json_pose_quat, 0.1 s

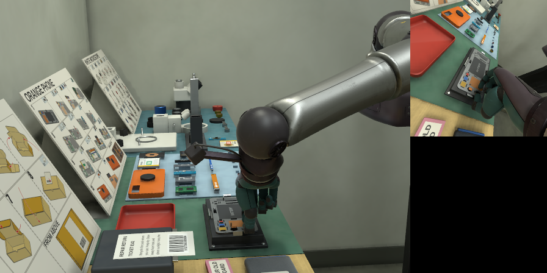R 477 363 25, 0 0 -100, -8 -100 0, 6, tips 17 32 107, 18 62 108, 7 43 73, -10 40 65, -22 40 58. Base. Camera 589 1148 406, -5 -97 -25, -100 6 -2
{"arm": {"position": [0.477, 0.363, 0.025], "rotation": [0.000, -0.999, 0.042, 0.000], "gripper": 0.006, "thumb": [0.017, 0.032, 0.107], "index": [0.018, 0.062, 0.108], "middle": [0.007, 0.043, 0.073], "ring": [-0.010, 0.040, 0.065], "little": [-0.022, 0.040, 0.058]}, "base": [0.000, 0.000, 0.000]}

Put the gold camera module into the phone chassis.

{"arm": {"position": [0.477, 0.359, 0.032], "rotation": [0.000, -1.000, 0.031, 0.001]}}
